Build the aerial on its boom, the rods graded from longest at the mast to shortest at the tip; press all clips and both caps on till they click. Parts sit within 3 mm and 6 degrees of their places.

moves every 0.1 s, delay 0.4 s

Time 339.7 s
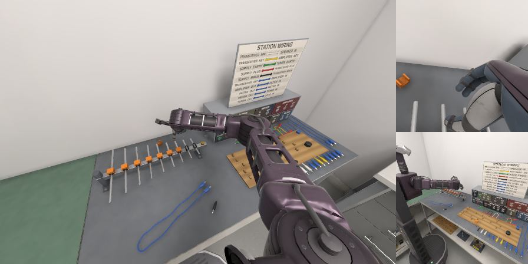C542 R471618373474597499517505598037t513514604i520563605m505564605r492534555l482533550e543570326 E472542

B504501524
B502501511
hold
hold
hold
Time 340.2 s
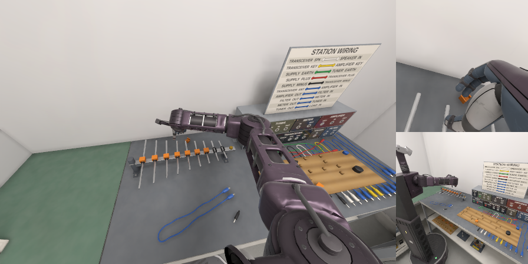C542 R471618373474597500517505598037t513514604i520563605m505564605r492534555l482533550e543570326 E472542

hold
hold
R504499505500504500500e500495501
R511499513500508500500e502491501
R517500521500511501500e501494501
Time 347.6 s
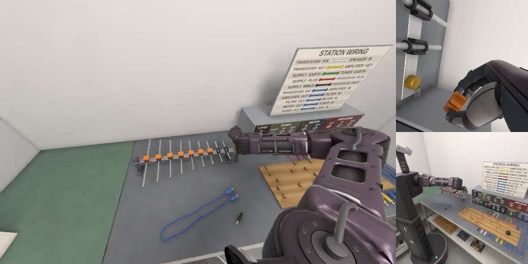C542 R552618369562562548439500579022t513521605i520556605m505555605r492536547l482536543e592560300 E472542

B446518503
B446517503
B451516503
B459514502
B470510501
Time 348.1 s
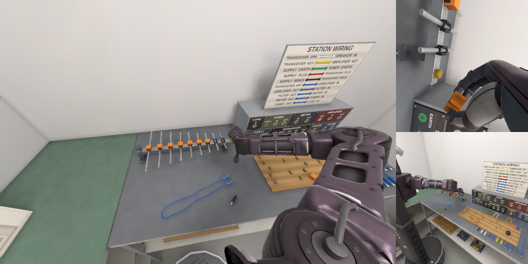C542 R552617368562562548439500579022t513521605i520556605m505555605r492536547l482536543e592560303 E472542

B484505500
hold
hold
hold
hold
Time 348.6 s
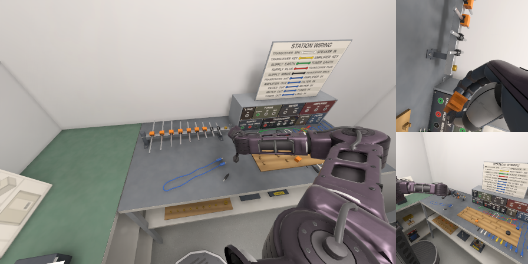C542 R552617370562562548439500579022t513521604i520556606m505555605r492536547l482536543e592560303 E472542

hold
hold
hold
hold
R500508500
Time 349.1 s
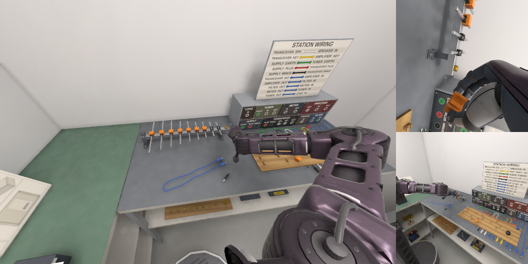C542 R552618369562562548439500579022t513521604i520556606m505555605r492536547l482536543e592560300 E472542

R501516499
R501525499
R500530500
R499531500
R499529499
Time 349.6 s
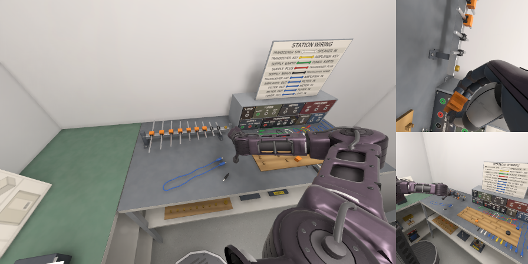C542 R552620369562562548439500579022t513521604i520556606m505555605r492536547l482536543e592561300 E472542

R499526499
R499523499
R499520499
R499518499
R500515499
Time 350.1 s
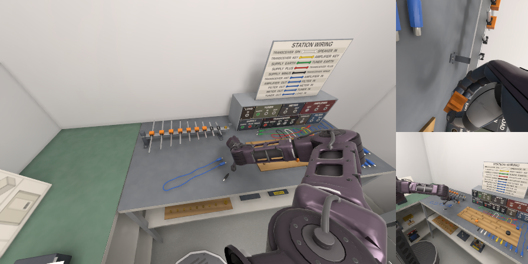C542 R553636369562562548439500579022t513521604i520556606m505555605r492536547l482536543e588565305 E472542

R499511499t500506499m500496498
R499505499t500502500i500499500m500499500
Rt500499500i500501500m500501500
Rt500497500i500504500m500503500
Rt500495500i500506500m500505500
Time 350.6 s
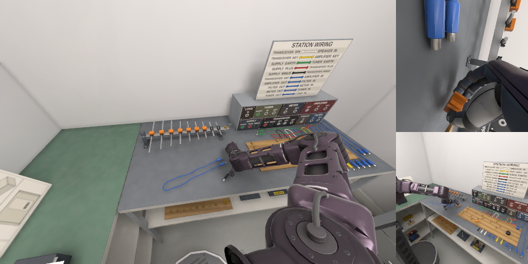C542 R553646369562562548439500579022t513521604i520556606m505555605r492536547l482536543e584570307 E472542

Rt500493500i500508500m500509500r500499503l500499503
Rt500496500i500505500m500507500l501498504
Rt500499500r500499506l501497504
Rr500499503l500499503
Rl500500503
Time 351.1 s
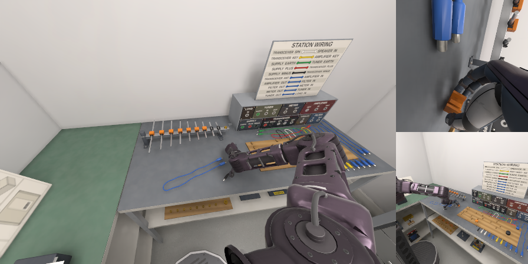C542 R553647369562562548439500579032t512516605i520561606m505559606r492536547l482535543e583571308 E472542

Rr500500502
R499492500
R499484500l500500501
R500478499r500500502
R500476499
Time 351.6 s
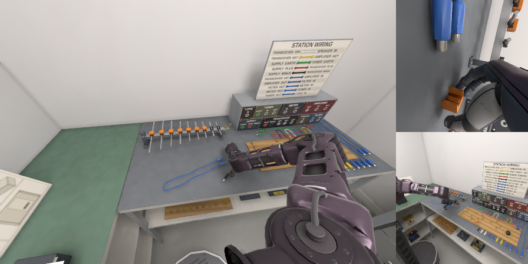C542 R553647369562562548439500579039t512514605i520565606m505565605r492534552l482533548e583571308 E472542

R499479499
R499484499
R500491499
hold
hold
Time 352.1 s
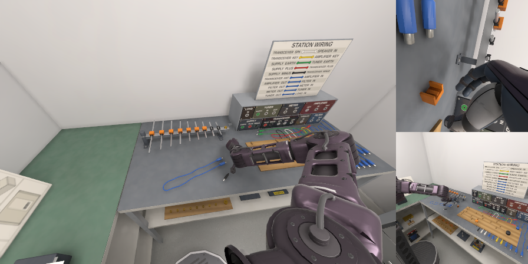C542 R553637369562562548439500579039t512514605i520565606m505565605r492534555l482533550e586568306 E472542

R499500500
R499498500t500501500i500499500m500499500
R498489499499500501500t501506499i500496499m500497499r500500499
R495478498498499502500t500501500i500499500m500498500r500499500
R486470496494498508500
R477467494489496514500i500501500r500500501
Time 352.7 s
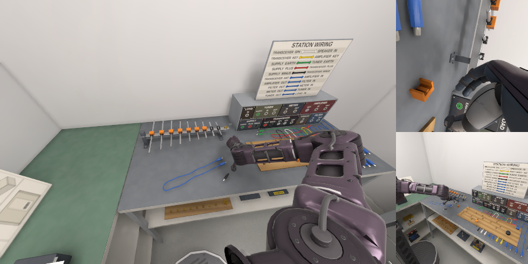C542 R553634369562562548439500579038t512514605i520565606m505565605r492534555l482533550e588566304 E472542

R468472492483495519500
R462480489479494523500
R460489487477493525500
R461494485476493525500
R462497484475493525500e495495508
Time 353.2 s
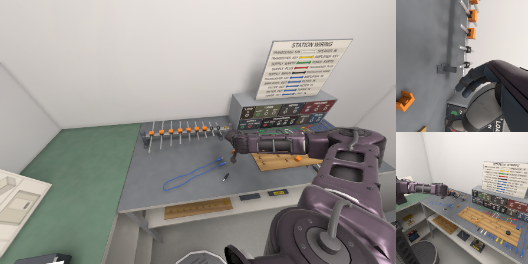C542 R545622367550576542436500577035t513515605i520563605m505563605r492533556l482533550e592561301 E472542

R463499483475493524500
R465500482474494523500
R468502481474494521500
R472502482477494518500
R476501483479495516500
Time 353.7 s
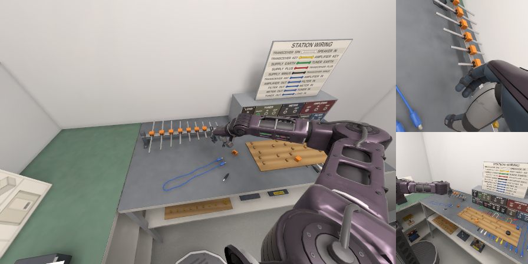C542 R523618359506600506426500567035t513515605i520563605m505563605r492534556l482533550e591558302 E472542

R480500484482496514500
R484500487485496511500
R488500489488497508500
R490500492491498506500
R495500495
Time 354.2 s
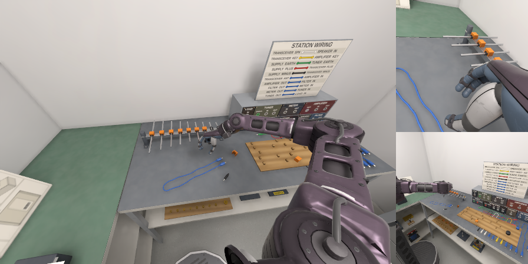C542 R508619348474589464419501559035t513515605i520563605m505563605r492534556l482533550e585561308 E472542

R498500498499500501500
hold
hold
hold
hold
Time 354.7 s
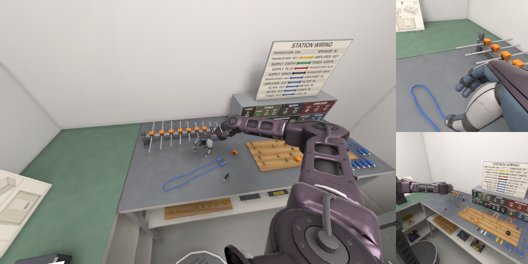C542 R503618344466579449417500555035t513515605i520563605m505563605r492534556l482533550e582564310 E472542

R499500499
hold
hold
R499500499
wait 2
B503498496
B510492483
B519483466
B528476451
B533470441
B535468437
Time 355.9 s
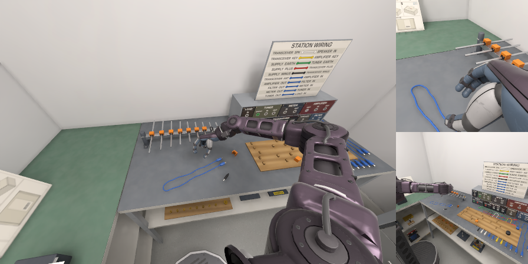C542 R502619344466579449417500555035t513515605i520563605m505563605r492534556l482533550e582565311 E472542

B533470441
B528475449
B521482461
B511491479
hold
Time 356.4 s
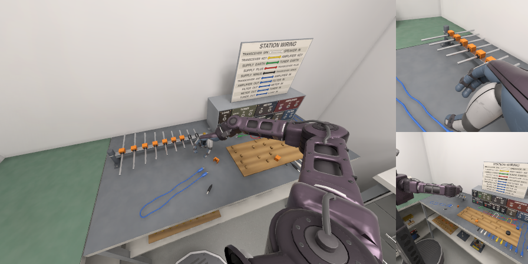C542 R503619344466579449417500556035t513515605i520563605m505563605r492534556l482533550e582564310 E472542

hold
hold
hold
hold
hold
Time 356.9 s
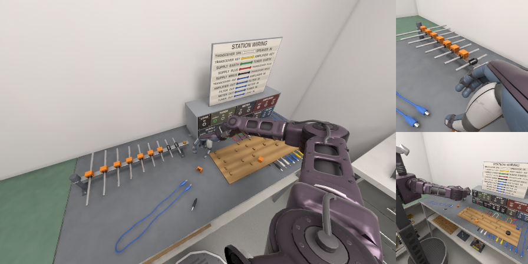C542 R502619343466579449417500555035t513515605i520563605m505563605r492534556l482533550e581564309 E472542

hold
hold
R500507499
R501516499
R501525499500501500500
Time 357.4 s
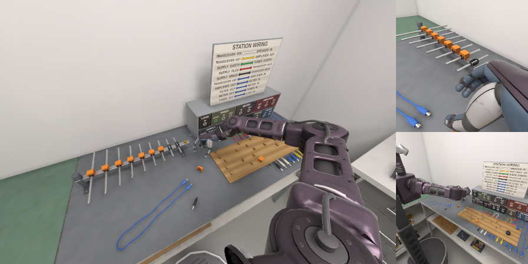C542 R502619344466579449417500555035t513515605i520563605m505563605r492534556l482533550e582564310 E472542

R501529499
R500529498
R499526499
R500520499
R500515499
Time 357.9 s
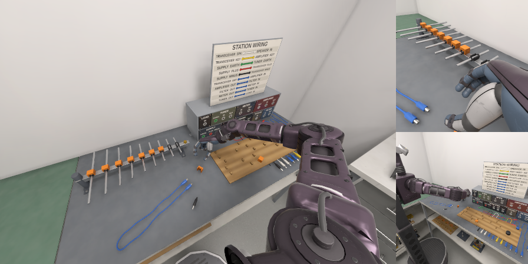C542 R503625344466579449417500556035t513515605i520563605m505563605r492534556l482533550e581567311 E472542

R499508499
hold
hold
hold
R500500498500503500500
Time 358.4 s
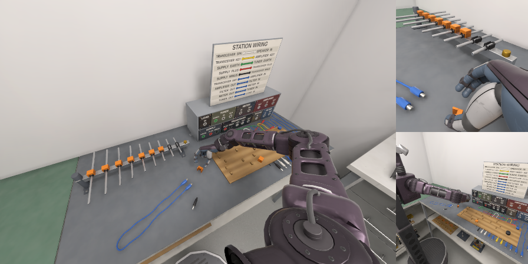C542 R503638344465579449417500556035t513515605i520563605m505563605r492534556l482533550e578573311 E472542

R500501497500506500500
R500504497500506500500
R500506498500504500500
R500509499
R499510499
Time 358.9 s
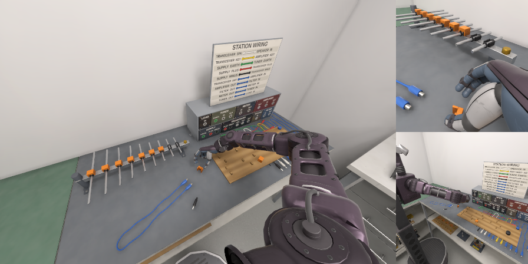C542 R503639344464579450419500559035t513515605i520563605m505563605r492534556l482533550e578574311 E472542

R499511499
R499510499
R499509499
R500507499t500506500i500495500m500495500
R500505499
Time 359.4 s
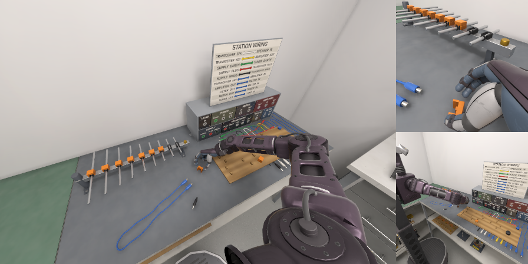C542 R503643343462579452422500562035t513515605i520563605m505563605r492534556l482533550e578575310 E472542

R500503500t500506500i500495500m500495500
R499501500t500505500i500495500m500495500
Rt500502500i500495500m500495500
Rt500500499i500497500m500500499
Rt500506498i499499499m500498498r500500499
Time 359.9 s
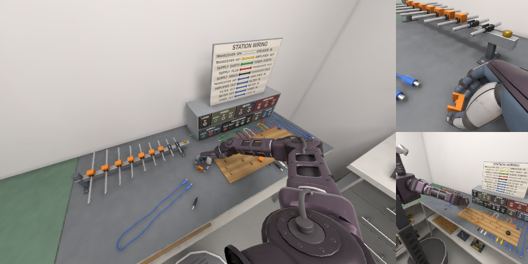C542 R503647343462579452422500562026t513520605i520559605m505559605r492534556l482533550e577578310 E472542

Rt501512497i499498499m500496498r500500498l501500498
Rt501515497i499496499m500494499r500500497
R499498499t501513497i500495499
R499491499i500494498m500493498r500500498l500500498
R499483499501500499500t500511497r500500498
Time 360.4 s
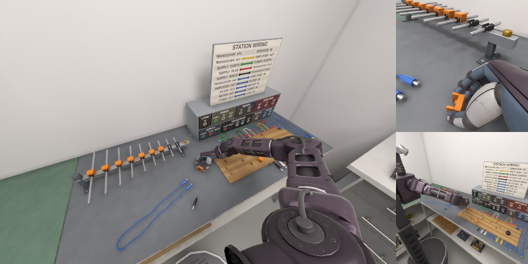C542 R503648343462579452422500562023t513521604i520556605m505557605r492534555l482533550e577578311 E472542

R500476498505499496500r500500498l500500498
R499473497509497493500
R498480497515495488500i499495499r500500498l500501498
R497489496521493484500e502474504
R497495495524492484500t501512497r500500498l500501498e499476505
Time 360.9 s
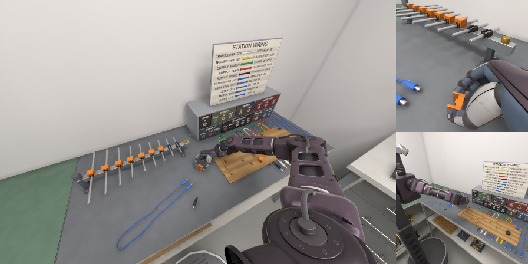C542 R503643343463580453422500562022t513522604i520556605m505557606r492534552l482533546e578576310 E472542

R497497495524493485500
R497499495525493485500
R498500495527492485500r500501499l500501499
R498500496527492486500
R497499496527493487500
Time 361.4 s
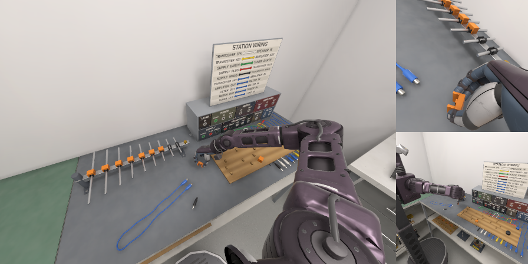C542 R503636342488597481415500553022t513522604i520556605m505557606r492534549l482534544e580564312 E472542

R497500497525493489500
R498501497522494491500r499501499
R499502497519495492500
R499504497516495494500
R499508498512496495500
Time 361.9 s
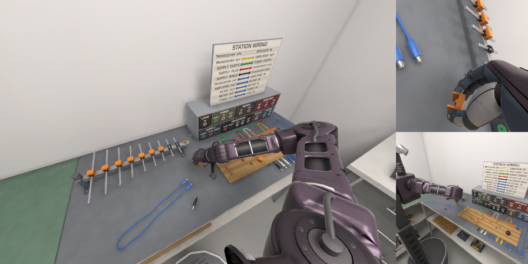C542 R503636342513595528409500541022t513522604i520556605m505557606r492534548l482535543e579565312 E472542

R499510498508498497500
R500508499505499498500
hold
hold
R499500499
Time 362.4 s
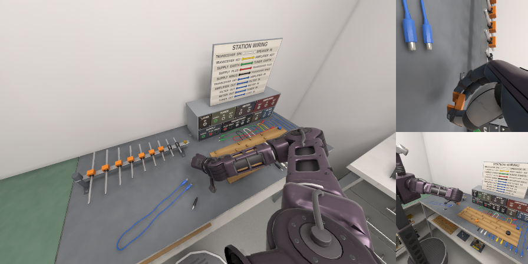C542 R503638341520581556406500534022t513522604i520556605m505557606r491535547l482536543e576571313 E472542

hold
R499504499
R499509499
R499512499
R499513499e496504502
R500511499
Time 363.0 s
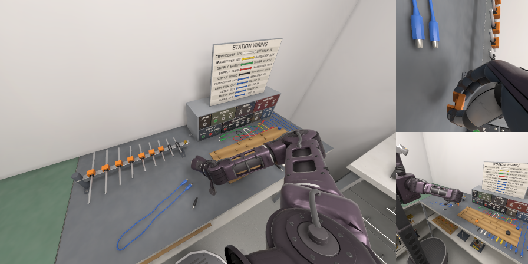C542 R503640341521579558406500533022t513522604i520556605m505557606r491535547l482536543e575573313 E472542

R499509499t501510498m500494498r500501500
R499506499t500505499i500498500m500497499
R499503499t500499500i500501500m500501500r500499500
Rt500498500i500503500m500503500r500499500
Rt500496500i500505500m500505500
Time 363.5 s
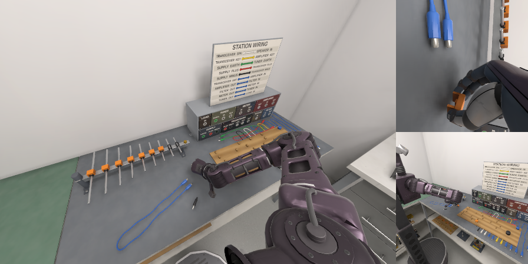C542 R503646341521579558406500533022t513522604i520556605m505557606r491535547l482536543e574576314 E472542

Rt500493500i500507500m500507500r500500502l500499501
Ri500505500r500499505l500498504
Rr500499504l500499503
Rl501499504
Rr500500502l501499503
